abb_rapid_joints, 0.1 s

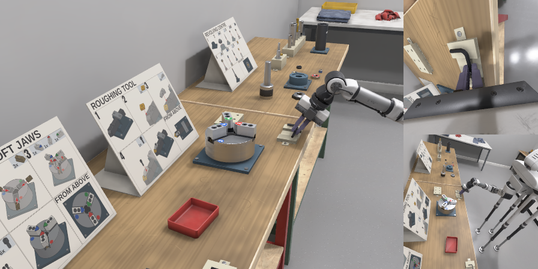R joints 103 57 -85 128 -122 84 105, 648 -224 25, 51 4 -86, -86 -2 -51, 7. Torso joints 625. Base. Camera 378 1203 688, 37 -82 -43, -91 -41 -1
MoveAbsJ [103.4,56.6,-84.9,127.6,-121.9,83.5,104.6], vmax, fine, tool0;
g_MoveTo 7.0;
Set_torso [624.6];
Set_base [0.0,0.0,0.0];

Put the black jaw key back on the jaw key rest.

MoveAbsJ [103.6,56.4,-85.3,127.5,-122.3,83.2,104.3], vmax, fine, tool0;
g_MoveTo 0.0;
Set_base [0.1,0.0,0.0];
